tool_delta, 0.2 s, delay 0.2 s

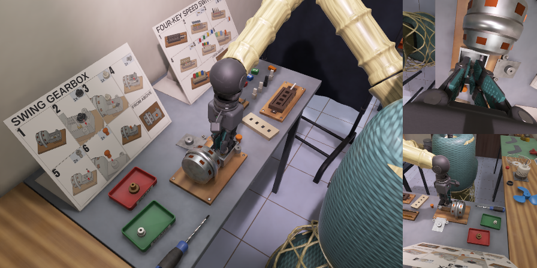R 64 668 614, 0 100 0, -77 0 64, 11. Camera 761, 0 72 70, 100 0 0

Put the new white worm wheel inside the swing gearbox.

R500500503500500500519
